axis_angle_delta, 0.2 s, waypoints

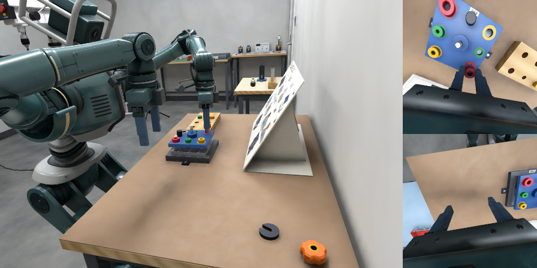R 359 -193 164, -1 0 -100, -10 99 0, 81. L 432 84 93, -1 0 -100, -26 97 0, 24. Base. Camera 658 -741 395, -27 89 -37, 96 26 -7

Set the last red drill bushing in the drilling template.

right position: 0.0 0.0 0.0
left position: -0.1 0.0 -0.6; gripper: 0.0
base: 0.0 0.0 0.0
